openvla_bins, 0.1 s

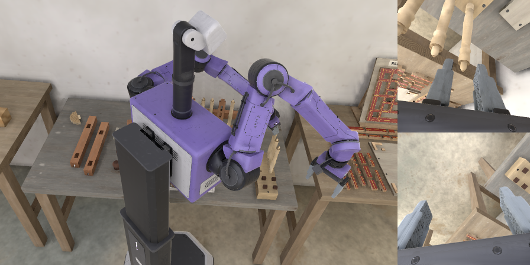R 434 181 1132, -7 72 69, -68 -54 49, 94. L 350 -14 1519, 36 50 79, -46 -64 62, 30. Base. Camera 1276, 7 -72 -69

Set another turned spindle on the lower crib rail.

128 128 128 128 128 128 255 132 133 135 128 128 128 83 128 128 128
